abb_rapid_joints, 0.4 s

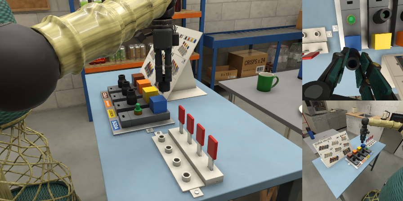R joints 98 62 93 113 -83 -98 -109, 668 -314 164, 1 -1 -100, 33 94 0, 25. Torso joints 593. Base. Camera 445 -998 405, 23 88 -42, 96 -27 -4
MoveAbsJ [98.4,62.0,93.2,113.2,-83.0,-97.9,-109.0], vmax, fine, tool0;
g_MoveTo 25.4;
Set_torso [592.8];
Set_base [0.0,0.0,0.0];

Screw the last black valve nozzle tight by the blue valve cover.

MoveAbsJ [98.2,67.5,94.6,123.1,-81.2,-98.3,-149.5], vmax, fine, tool0;
g_MoveTo 0.0;
Set_torso [591.4];
